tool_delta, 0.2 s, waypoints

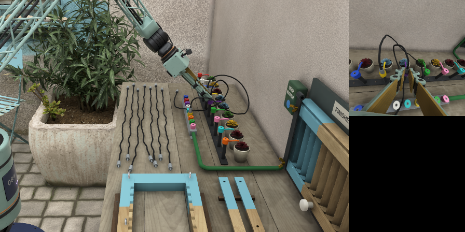R 179 636 1482, 71 69 -12, -13 -4 -99, 14. Base. Camera 756, 2 45 89, 100 -5 0

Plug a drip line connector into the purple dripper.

R500500500500499499510 B500500500
